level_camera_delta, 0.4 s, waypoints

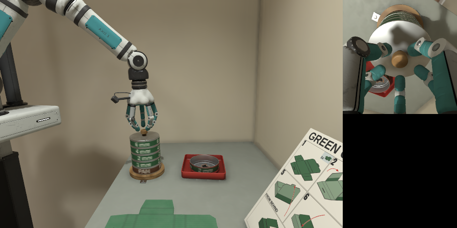R -125 218 798, 1 100 0, 50 -1 87, 47, tips 0 -32 147, 30 -10 146, 18 26 147, -18 25 147, -30 -10 147. Base. Camera 1240, -1 21 98, 100 4 0

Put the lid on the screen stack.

R437463476506502476533t500482500i517494500m511514500r489514500l483494500 B500500500
